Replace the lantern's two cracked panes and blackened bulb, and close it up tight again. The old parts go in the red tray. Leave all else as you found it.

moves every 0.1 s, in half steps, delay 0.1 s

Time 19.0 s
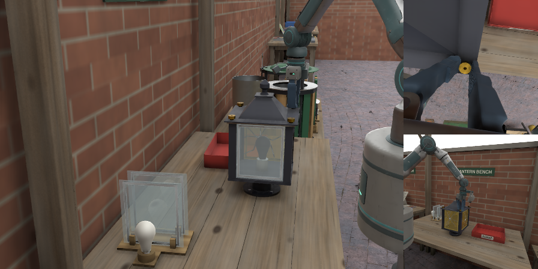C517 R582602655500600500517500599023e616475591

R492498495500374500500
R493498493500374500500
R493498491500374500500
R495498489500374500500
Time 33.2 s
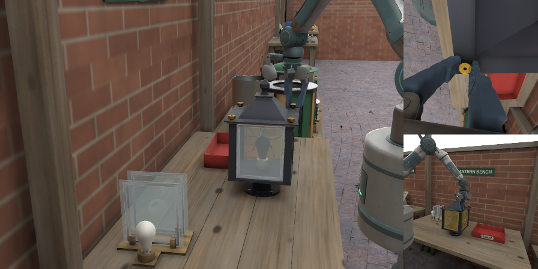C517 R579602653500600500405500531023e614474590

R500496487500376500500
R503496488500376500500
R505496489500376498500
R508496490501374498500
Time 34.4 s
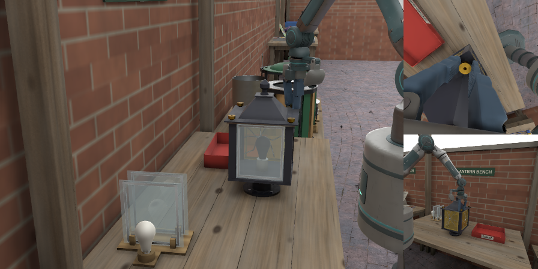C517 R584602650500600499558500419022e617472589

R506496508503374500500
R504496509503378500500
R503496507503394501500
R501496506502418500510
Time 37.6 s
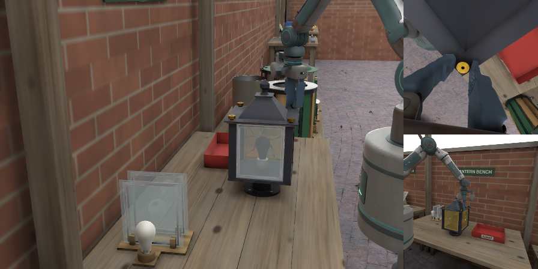C517 R581602656500600500481500598033e615475592

R517496495500624500500
R516496493500622500500
R512498491500606500500
R505498488500582500487
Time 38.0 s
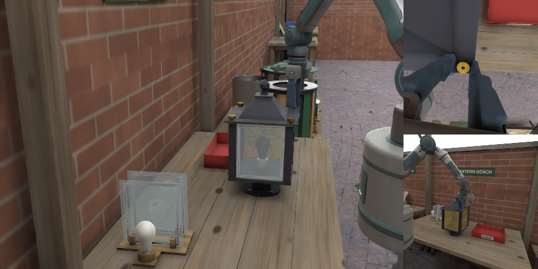C517 R584602656500600500560500580033e617474591

R502498489500546500500
R499496493500518500500
hold
hold
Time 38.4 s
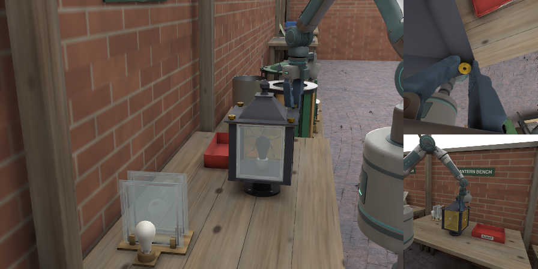C517 R584602654500600500575500566024e617474591

R500496497500500500495
hold
hold
R500496500500472500500
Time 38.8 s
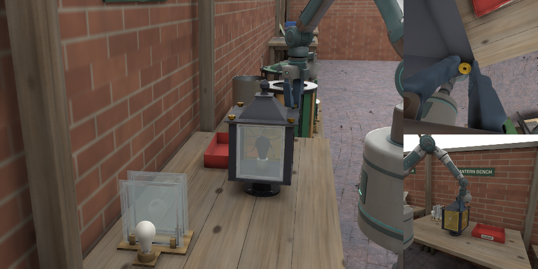C517 R584602654500600500575500566023e617474591

R497496500500442500500
R496498501500412500500
R493496501501394502500
R493496499501384502500
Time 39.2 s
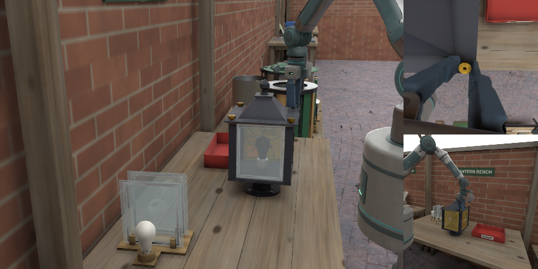C517 R583602655501600500530500596023e616475591

R491496499500382500500
R491496495500382500500
R491496493500382500500
R492496491500382500500
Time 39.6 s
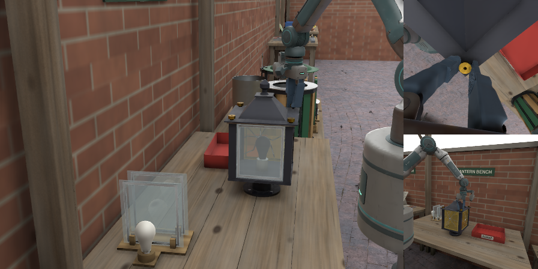C517 R581602655500600500459500591023e615475591

R493496489500382500500
R495496488500382500500
R498496487500382500500
R500496487500382500500
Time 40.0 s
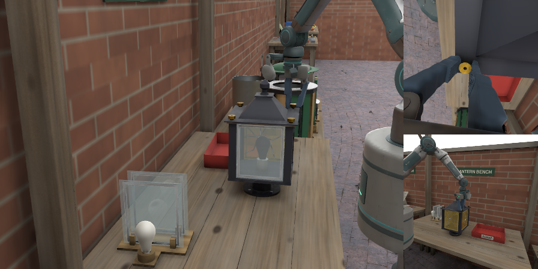C517 R579602653500600500402500522022e615474590

R503496485502382500500
R504496486502382498500
R507496487500382498500
R509496489501382498500
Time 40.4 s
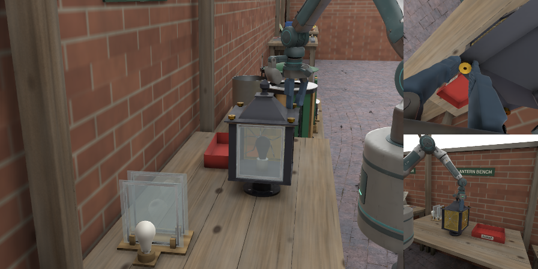C517 R580602651500600500418500443023e615473589

R510496490501382498500
R512496492500382497500
R515496493501382497500
R513498495500382500500
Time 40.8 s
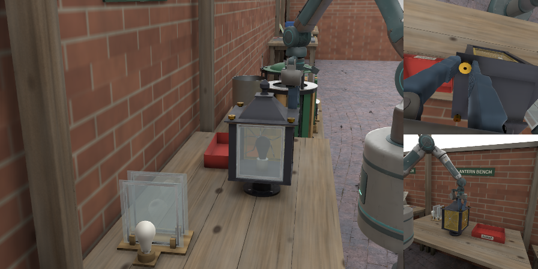C517 R582602650500600500487500401022e616472588

R514498498500384500500
R512496501502400498500
R508496500502422499500
R505496498500454500500
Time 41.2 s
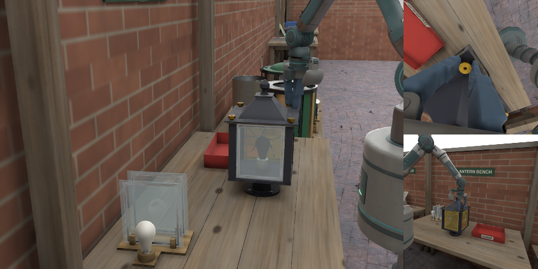C517 R584602650500600500554500416022e617472588

R504498498500482500500
hold
hold
hold
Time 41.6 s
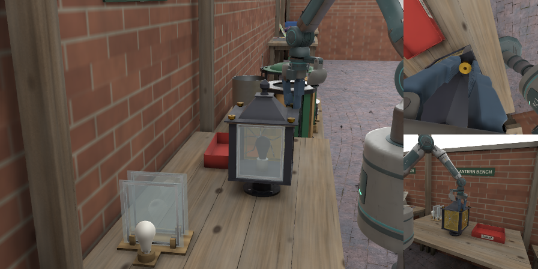C517 R584602650500600500560500420023e617472588

R502482497
R501464496
R501444488500502500500
R499432474500504500500
R493424445500508500500
